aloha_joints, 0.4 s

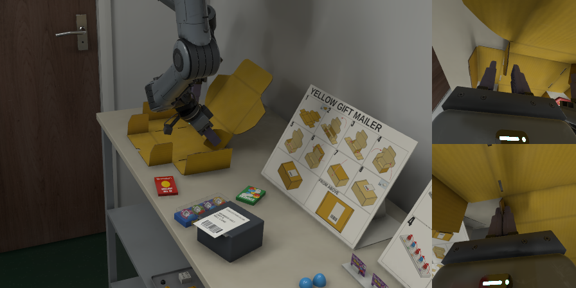R joints 3 21 -95 79 57 -45 49, 233 -74 56, 62 0 -79, -1 100 0, 6. L joints 18 34 -65 94 -66 -51 -54, 247 158 105, -10 0 -100, 1 -100 0, 34. Torso joints 745. Base. Camera -462 -1616 863, 37 82 -44, 92 -40 4
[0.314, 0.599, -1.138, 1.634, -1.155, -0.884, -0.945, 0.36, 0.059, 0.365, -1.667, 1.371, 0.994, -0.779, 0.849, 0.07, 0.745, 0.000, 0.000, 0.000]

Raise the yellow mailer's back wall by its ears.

[0.299, 0.560, -1.217, 1.471, -0.922, -0.839, -1.137, 0.28, 0.058, 0.363, -1.665, 1.363, 0.984, -0.778, 0.855, 0.00, 0.744, 0.000, 0.000, 0.000]
